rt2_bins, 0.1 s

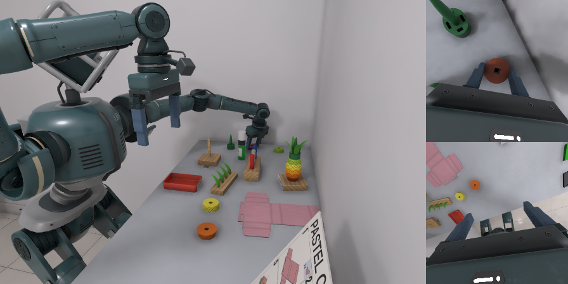R 403 -107 358, 0 0 -100, 0 -100 0, 110. L 378 702 19, -27 21 -94, 58 81 2, 51. Base. Camera 730 -563 535, -39 85 -35, 92 40 -3

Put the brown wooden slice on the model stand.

0 128 128 128 128 128 128 0 128 128 133 128 128 128 160 128 128 128
